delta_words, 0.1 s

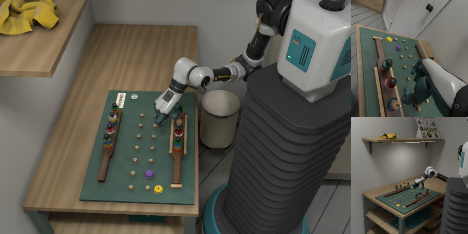R -25 949 910, 0 100 0, -73 0 -68, 25, tips 16 20 106, 16 75 107, 7 43 74, -10 40 66, -21 39 60. Base. Camera 1048, 0 71 70, 100 0 0

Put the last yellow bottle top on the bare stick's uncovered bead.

R left 25 down 13 near 45 ccw 10 open 1t500500500i500501500m500500499r500500500l500500499
